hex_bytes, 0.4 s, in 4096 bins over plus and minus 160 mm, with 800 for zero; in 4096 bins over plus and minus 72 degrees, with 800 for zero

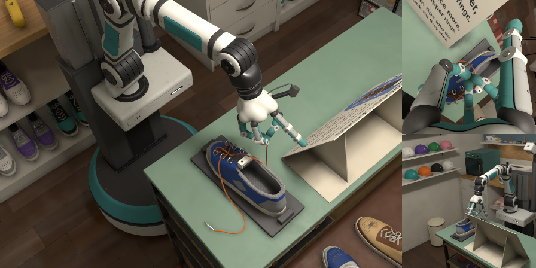R 96 940 646, 28 92 -27, -76 5 -64, 3, tips 0 -8 133, 97 -32 142, 6 7 133, -7 8 134, -102 -33 139. Base. Camera 1114, -7 81 58, 100 8 0

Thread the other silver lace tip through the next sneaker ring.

55B5FE81A7FE73C86EFFF800800800800800800800800800800800800800800800800800800
